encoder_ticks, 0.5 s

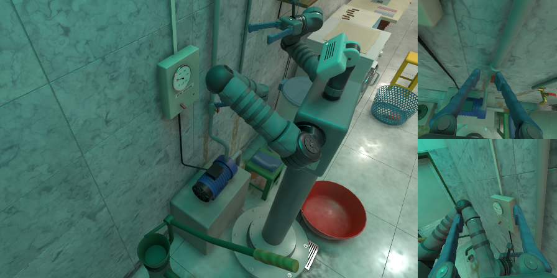R joints 86 43 -20 142 -126 87 30, 353 -58 1432, 58 81 -7, 80 -58 -12, 124. L joints 119 4 -119 126 -157 92 100, 495 -49 1032, 78 -9 -61, -12 -99 0, 36. Camera 20 946 1919, 32 -61 -73, -86 -50 3
3021,2532,1826,3663,619,3041,2388,124,3405,2088,697,3484,257,3100,3187,36

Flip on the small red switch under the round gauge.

3022,2532,1825,3663,618,3041,2389,124,3533,2341,713,3614,358,3023,3065,33
